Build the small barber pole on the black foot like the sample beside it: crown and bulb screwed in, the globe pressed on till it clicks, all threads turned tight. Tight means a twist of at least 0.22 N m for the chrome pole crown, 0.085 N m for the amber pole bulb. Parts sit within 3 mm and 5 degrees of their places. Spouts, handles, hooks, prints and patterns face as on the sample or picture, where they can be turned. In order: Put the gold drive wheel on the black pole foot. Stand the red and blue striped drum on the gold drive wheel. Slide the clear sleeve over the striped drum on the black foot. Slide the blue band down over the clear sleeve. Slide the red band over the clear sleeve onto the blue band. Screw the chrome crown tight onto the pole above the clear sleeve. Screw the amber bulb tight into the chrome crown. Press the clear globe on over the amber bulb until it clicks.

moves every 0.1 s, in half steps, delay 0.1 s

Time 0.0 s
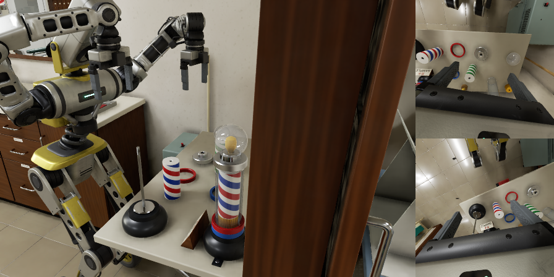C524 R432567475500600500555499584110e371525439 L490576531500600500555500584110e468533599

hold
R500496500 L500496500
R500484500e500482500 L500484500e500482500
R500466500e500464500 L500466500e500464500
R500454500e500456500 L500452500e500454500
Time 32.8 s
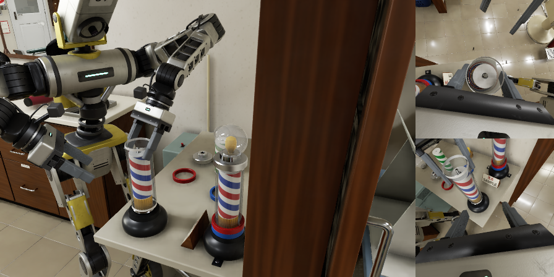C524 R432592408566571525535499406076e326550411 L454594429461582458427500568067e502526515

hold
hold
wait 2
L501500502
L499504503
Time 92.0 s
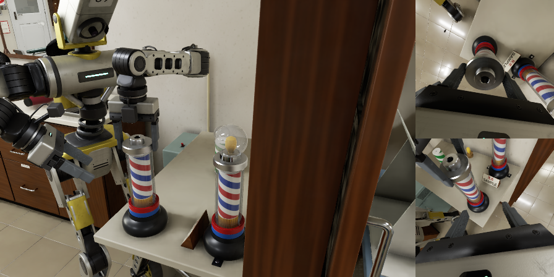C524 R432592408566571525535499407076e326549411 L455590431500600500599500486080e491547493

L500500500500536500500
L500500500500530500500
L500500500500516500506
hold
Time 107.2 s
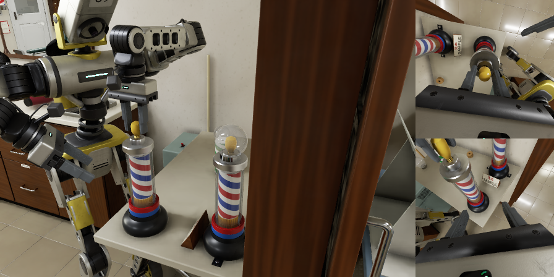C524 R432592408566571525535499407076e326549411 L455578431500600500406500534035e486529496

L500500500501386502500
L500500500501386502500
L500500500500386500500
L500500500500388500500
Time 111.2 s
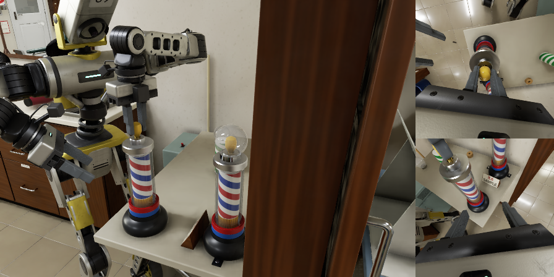C524 R432592408566571525535499406076e326549411 L455578431500600500577500564025e488537494

L500500500500614500500
L500500500500606500500
L500500500500566500500
L500500500500524500500
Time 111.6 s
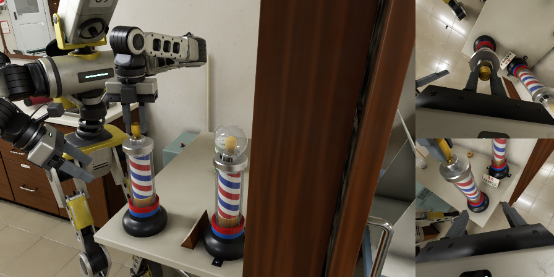C524 R432592408566571525535499406076e326549411 L455578431500600500599500487025e489540493

hold
hold
L500500500500480500510e499490503
L500500500500458500500
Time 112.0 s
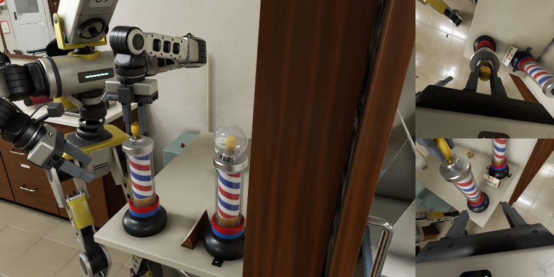C524 R432592408566571525535499407076e326549411 L455578431500600500597500476025e489540493

L500500500500426500500
L500500500500400500500
L500500500500390500500
L500500500500388500500
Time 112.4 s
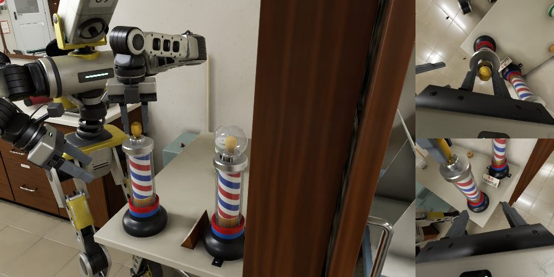C524 R432592408566571525535499407076e326550411 L455578431500600500596500527035e488538493

L500500500500386500500
L500500500500386500500
L500500500498386501500
L500500500498386501500
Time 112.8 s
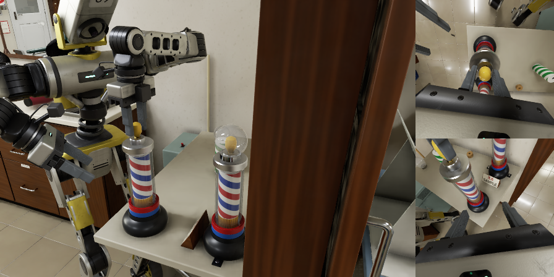C524 R432592408566571525535499407076e326550411 L455578431500600500545500589035e488536494

L500500500501386502500e496480506
L500500500501386502500
L500500500500386500500
L500500500500386500500
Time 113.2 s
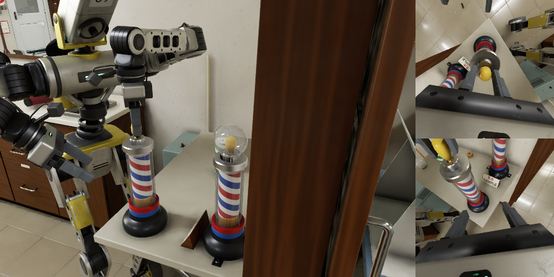C524 R432592408567571525535499407076e326549411 L455578431500600500463500593035e487532495

L500500500500386500500
L498500501500386500500
L500500500500386500500
L500500500500388500500
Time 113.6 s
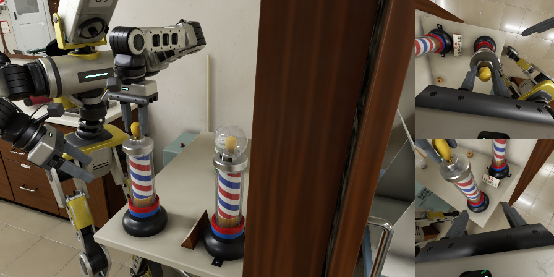C524 R432592408566571525535499407076e326549411 L455579431500600500406500534035e487529496

L500500500500388500500
L500498500500386500500
L500500500500386500500e490476507
L500500500500386500500
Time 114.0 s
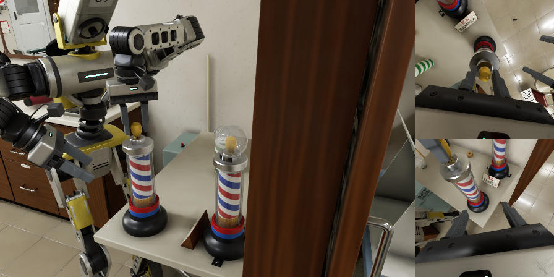C524 R432592408566571525535499407076e326549411 L455578431500600500412500452035e485526497

L500500500500386500500
L500500500500386500500
L500500500498386501500
L500500500500386500500
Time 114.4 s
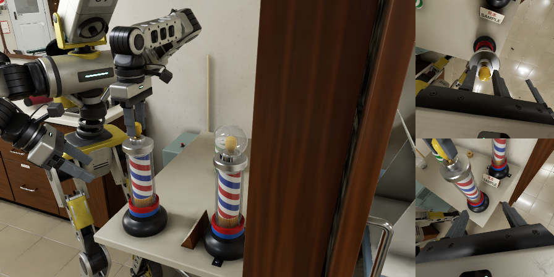C524 R432592408566571525535499407076e326549411 L455578431500600500477500403035e482521498

L500498500501386502500
L500500500500394500500
L500500500500434500500e485482506
L500500500500476500500
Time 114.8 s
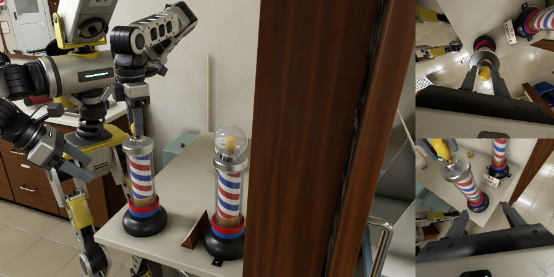C524 R432592408566571525535499407076e326549411 L455578431500600500556500417035e479517499

hold
hold
L500500500500520500485
L500500500500544500500
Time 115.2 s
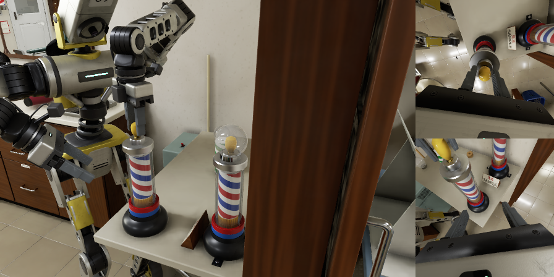C524 R432592408566571525535499407076e326549411 L455578431500600500565500424035e478515499

L500500500500574500500
L500500500500600500500
L500500500500612500500
L500500500500614500500
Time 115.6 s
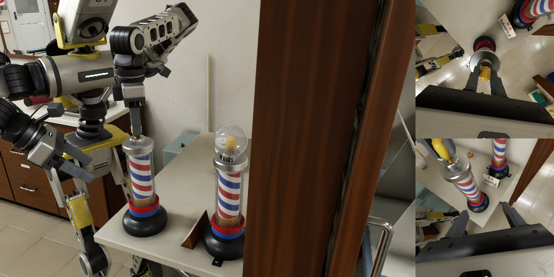C524 R432592408566571525535499407076e326549411 L455578431500600500519500402024e481519498

L500500500500612500500
L500500500500612500500
L500500500500614500500
L500500500499614498500
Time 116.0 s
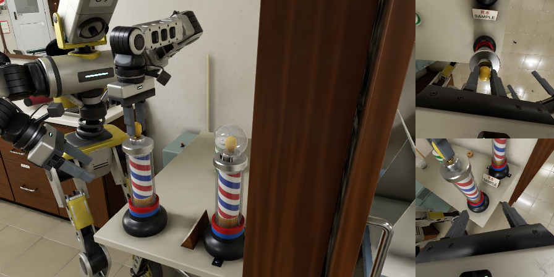C524 R432592408566571525535499406076e326549411 L455579431500600500440500420024e484524497

L500500500499614498500
L499500498500614500500
L499500498500614500500e503512496
L499500498499614498500
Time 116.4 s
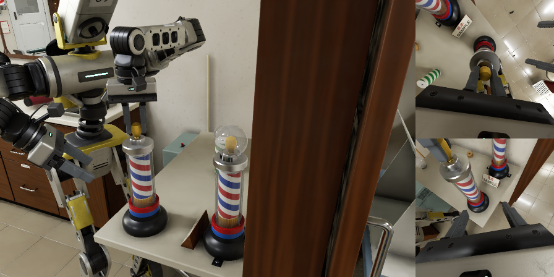C524 R432592408566571525535499406076e326549411 L455579431500600500400500492024e486528496

L499500498499614498500
L499500498500614500500
L499500498500614500500
L499500498497614499500
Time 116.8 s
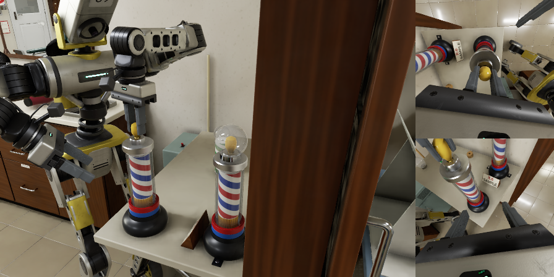C524 R432592408566571525535499406076e326549411 L455579431500600500428500569024e487531495

L499500498497614499500
L499500498500614500500
L499500498500614500500
L500500500498614501500
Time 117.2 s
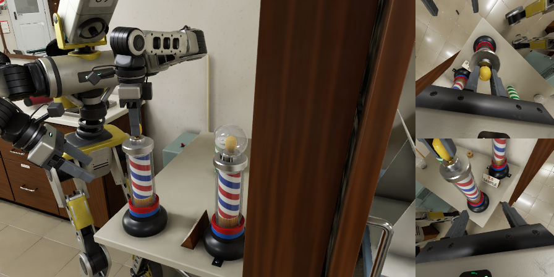C524 R432592408566571525535499406076e326549411 L455579431500600500504500600024e488535494

L500500500498614501500
L498500501500614500500
L498500501500614500500
L500502500499616498500e503506501
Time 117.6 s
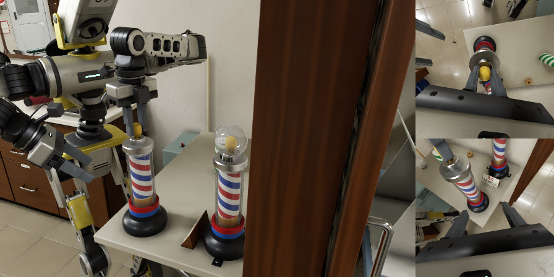C524 R432592408566571525535499406076e326549411 L455579431500600500576500565026e489538493

L501502497498618501500
L498502501500610500494
L499502503500570500500
L501502502500528500500
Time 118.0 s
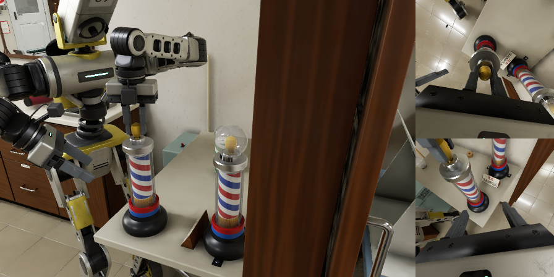C524 R432592408566571525535499407076e326549411 L455579431500600500599500488025e489540493

hold
hold
L500500500
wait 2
L500500500500502500524
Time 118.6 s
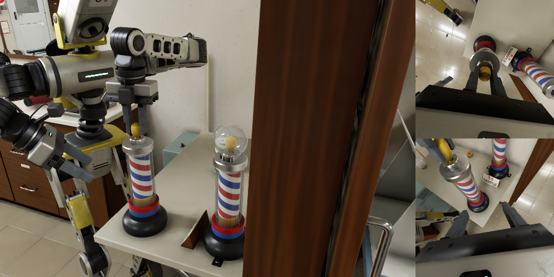C524 R432592408566571525535499407076e326549411 L455579431500600500597500477024e489540493

hold
hold
hold
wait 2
L500472500
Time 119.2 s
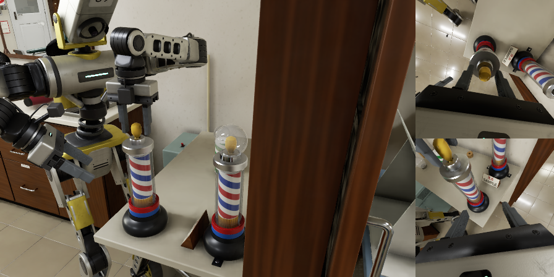C524 R432592408566571525535499407076e326549411 L455579431500600500597500476048e489540493

L504448507500496500500
L516454535500484500500
L530476563500470500500e546474555
L540494583500464500500e558470574
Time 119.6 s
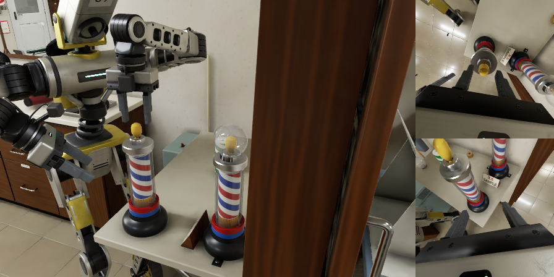C524 R432592408567570525535499407076e326549411 L456571434500600499598500481048e490536495

L541504589500462500500
L540512592503462501500
L543518593503462501500
L545524596500462500500
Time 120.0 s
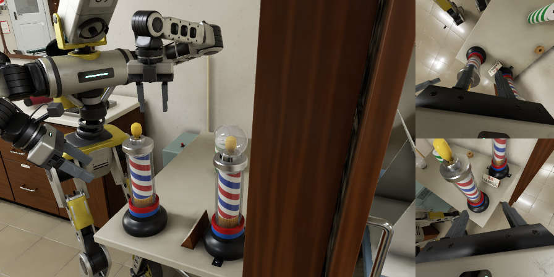C524 R432592408567570525535499407076e326549411 L465572452500600499600500509048e503533512

L546530598500464500500
L546534598503466501500e539520602
L545538596503468501500e529520604
L542540595500468500500
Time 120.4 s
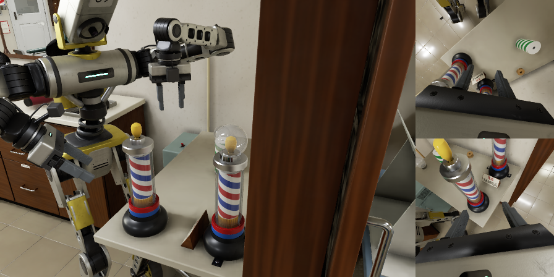C524 R432592408567570525535499407076e326549411 L475578473500600499594500535048e513537533

L543542593500470500500
L542544591503472501500
L542546591503474501540
L542550591502474499540
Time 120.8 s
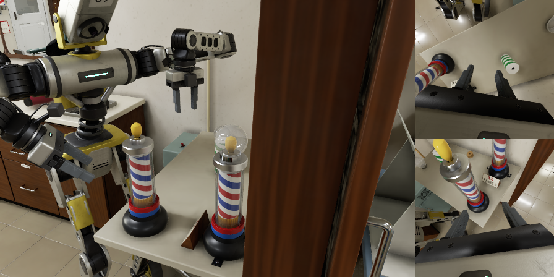C524 R432592408566571525536499407076e326549411 L484587493500600499583501555048e516545557

L542550591502476499534
L541550589500476500500
L541550589500476500500
L541552589502476499500
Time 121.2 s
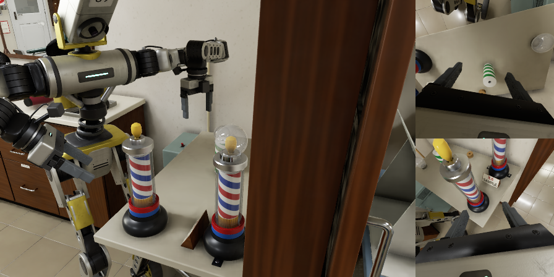C524 R432592408567571525535499407076e326549411 L493598513500600499572501570097e510554582

L541552589502476499500
L541552589500476500500e415526588
L542550591500476500500e412526579
L541550589500476500500
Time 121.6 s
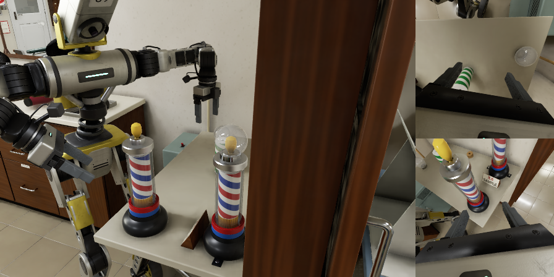C524 R432592408566571525535499407076e326549411 L501609532500600499558501581097e494560604

L541552589502476499500
L541552589502476499500
L540550587502476499500
L535542572500480500500e456502520
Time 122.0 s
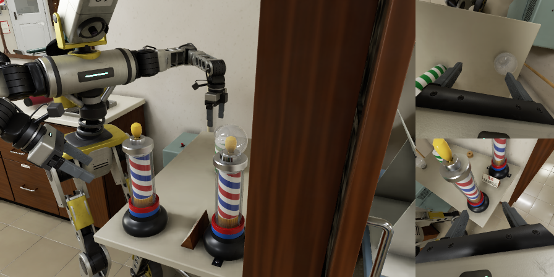C524 R432592408567571525535499407076e326549411 L510620552499600500543501591097e477563616

L526530554499486498500e468510512
L517518534501490497500
L510510520502494499500
hold
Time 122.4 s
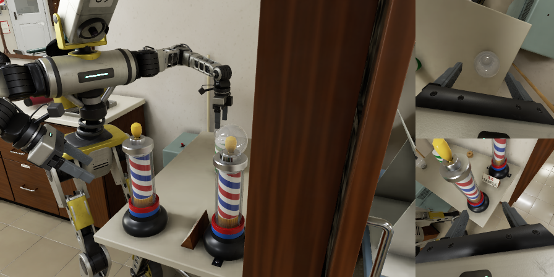C524 R432592408566571525535499407076e326549411 L516627564500600499532500595097e469564619

L501502502
hold
hold
L499518498
L499538498
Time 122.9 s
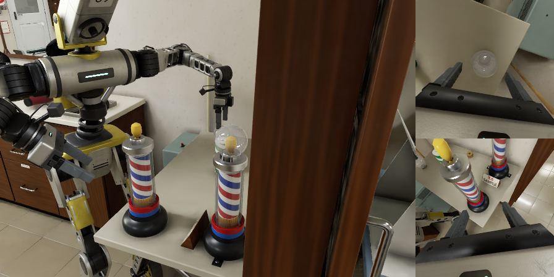C524 R432592408566571525535499406076e326549411 L517628565500600500531500595097e469563619

L502554499
L502558499e512504496
L500550500
L501536497
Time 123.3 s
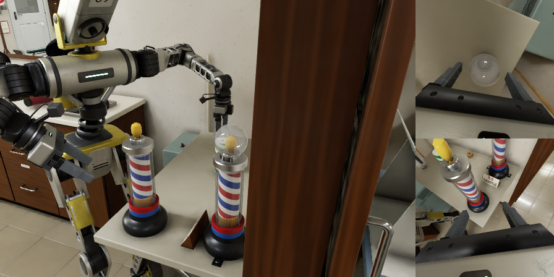C524 R432592408566571525535499407076e326549411 L517638565500600500531500595097e472563618

L500522500
L500512500
hold
hold
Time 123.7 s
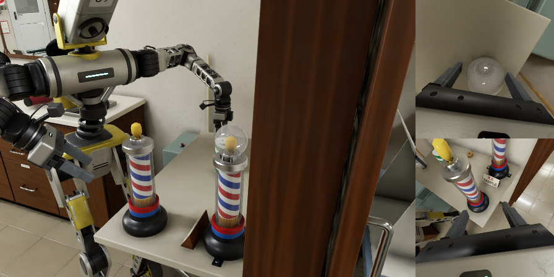C524 R432592408566571525535499407076e326549411 L517644565500600500531500595097e474563617

L500500500500500500460
L500500500500500500460
L500500500500500500460
L500498500500500500490
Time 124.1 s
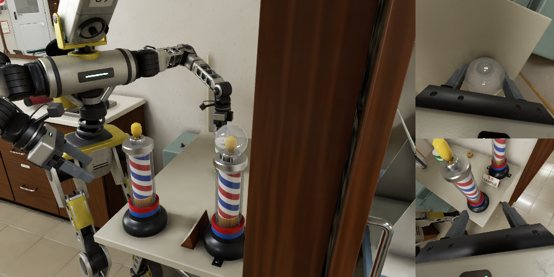C524 R432592408566571525535499407076e326549411 L517644565500600500531500595071e474563617

L500498500500500500490
L500500500500500500490
hold
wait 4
L497474495
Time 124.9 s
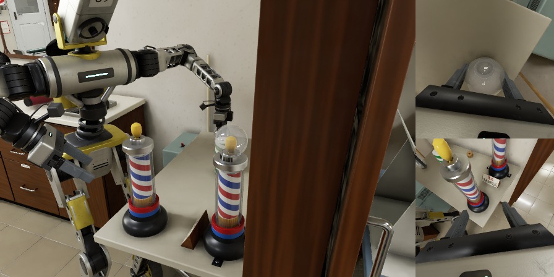C524 R432592408566571525535499407076e326549411 L517644565500600500531500595071e474563617

L493448486
L479438459e502504499
L471438434e522504491
L466438421e538504483
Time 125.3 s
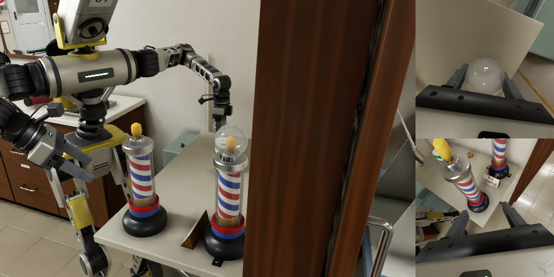C524 R432592408567571525535499407076e326549411 L515635561500600500531500595071e473563617

L463440420
L463440420
L462440421
L463438420
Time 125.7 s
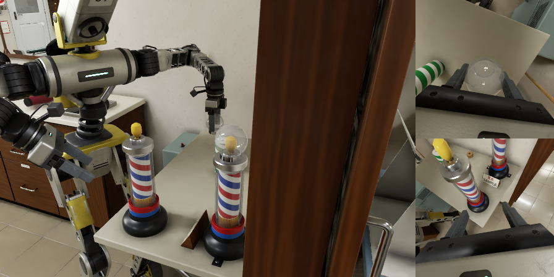C524 R432592408566571524535499406076e326549411 L507622544500600500531500595071e484563612

L463438420498500501500
L463440420
L462440421
L464440422
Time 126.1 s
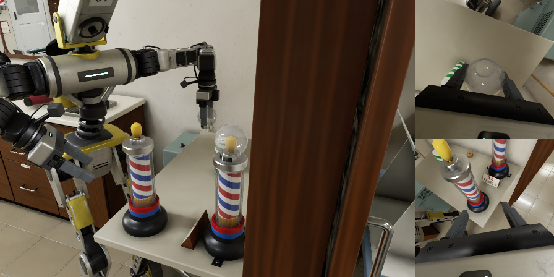C524 R432592408566571525535499406076e326549411 L499609526500600500531500595071e499559598

L464440422
L463438420
L463438420e536450399
L463440420e523444400
